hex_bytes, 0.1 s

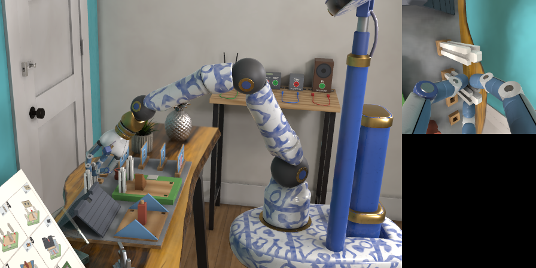R -305 669 1514, -61 79 1, -62 -48 62, 21, tips 0 -10 147, 8 5 147, -31 18 147. Base. Camera 753, 1 34 94, 100 -3 0

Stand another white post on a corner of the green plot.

800800800800800800E3A8008008008008008008137F57FC800800800
